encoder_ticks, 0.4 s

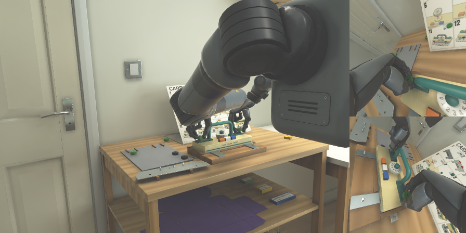R joints 63 71 -76 94 98 -37 -17, 636 -241 77, 0 0 -100, 67 74 0, 17, tips 16 29 124, 25 64 125, 6 62 124, -14 43 56. L joints 62 7 -63 67 22 -102 107, 638 -34 81, 1 1 -100, -71 -71 -2, 17, tips 16 -29 123, 25 -62 124, 6 -63 124, -13 -42 57. Torso joints 677. Base. Camera -252 546 356, 87 -46 -18, -47 -88 -4
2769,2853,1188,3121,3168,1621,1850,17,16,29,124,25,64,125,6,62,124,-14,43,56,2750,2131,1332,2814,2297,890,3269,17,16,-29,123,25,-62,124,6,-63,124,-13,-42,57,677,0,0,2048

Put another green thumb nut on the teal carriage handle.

2695,2868,1210,3226,2726,1603,2459,2,18,43,120,24,55,122,6,56,122,-13,42,57,2714,2255,1304,2976,2302,1044,3055,2,19,-52,115,24,-52,121,6,-54,120,-13,-43,57,676,0,0,2048
